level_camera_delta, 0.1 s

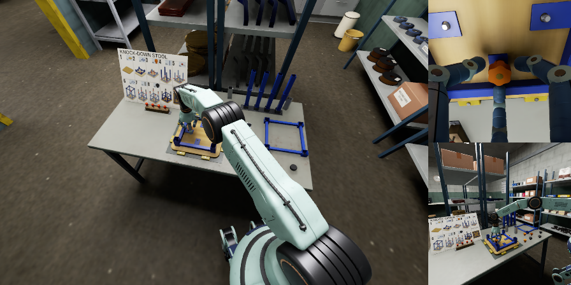R -140 729 578, -1 100 -1, -72 -2 -69, 41, tips 0 -29 147, 25 15 147, -25 14 146. Base. Camera 783, 0 84 55, 100 0 0

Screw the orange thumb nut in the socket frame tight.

R500500500501452500499t500501499i500500500m500500500 B500500500
